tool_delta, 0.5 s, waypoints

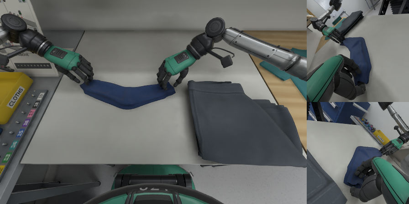R 68 388 303, -12 99 -5, -93 -13 -34, 30, tips 15 24 124, 21 70 125, 4 69 125, -12 70 122, -28 72 109. L -287 387 325, 11 99 -4, -97 12 20, 30, tips 15 -25 124, 21 -69 125, 4 -70 125, -12 -70 122, -28 -72 109. Base. Head 0 48. Camera 1210, 0 86 51, 100 0 0

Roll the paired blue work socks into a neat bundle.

R500500508500500500499t501500500i500500500m500500500r500500500l500501500 L500500508500500500499t500500500i500501500m500500500r500499500l500499500 B500500500 E504501
